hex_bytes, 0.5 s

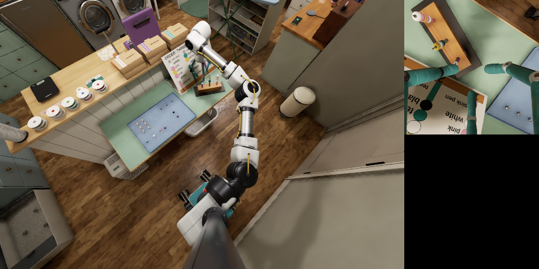R -5 749 710, 0 100 1, -74 1 -68, 46, tips 0 -29 199, 25 15 200, -25 15 199. Base. Camera 951, 0 93 36, 100 0 0

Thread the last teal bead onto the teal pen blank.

857D94967800800800BD3800800800800800800800800800800800800
